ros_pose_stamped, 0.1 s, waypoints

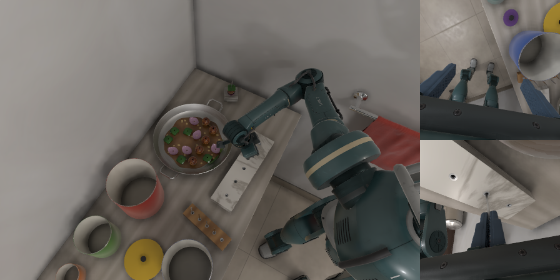R 116 -444 87, -45 7 -89, -15 -99 0, 3. L 480 -11 302, 0 0 -100, 0 -100 0, 110. Base. Camera 474 -89 1083, -20 -41 -89, -91 42 1
right_pose: {position: {x: 0.1162, y: -0.4440, z: 0.0866}, orientation: {x: -0.969, y: 0.071, z: 0.235, w: 0.017}}
right_gripper: {position: 0.0033}
left_pose: {position: {x: 0.4803, y: -0.0114, z: 0.3025}, orientation: {x: -1.000, y: -0.001, z: 0.000, w: 0.000}}
left_gripper: {position: 0.1100}
base: {forward: 0.0000, left: 0.0000, turn_left: 0.000}

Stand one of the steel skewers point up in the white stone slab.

right_pose: {position: {x: 0.1162, y: -0.4440, z: 0.0766}, orientation: {x: -0.970, y: 0.073, z: 0.231, w: 0.019}}
right_gripper: {position: 0.0040}
left_pose: {position: {x: 0.4804, y: -0.0115, z: 0.3014}, orientation: {x: -1.000, y: -0.001, z: 0.000, w: 0.000}}
base: {forward: 0.0000, left: 0.0003, turn_left: 0.000}
